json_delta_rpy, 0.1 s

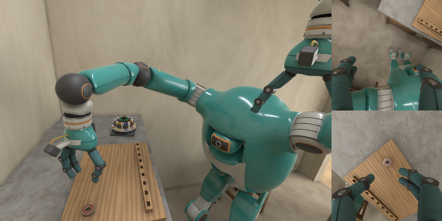R 639 -104 956, -1 0 -100, 56 -83 -1, 52, tips 0 -35 145, 12 33 147, -12 34 146. L 301 219 1180, 0 0 -100, 0 -100 0, 126, tips 0 75 145, 12 -74 147, -12 -74 147. Base. Camera 701 302 1286, -59 -73 -34, -80 60 8

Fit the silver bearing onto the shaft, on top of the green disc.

{"right": {"position": {"x": 0.0, "y": -0.2, "z": -4.0}, "rotation": {"roll": 0.0, "pitch": 0.0, "yaw": -1.0}}}
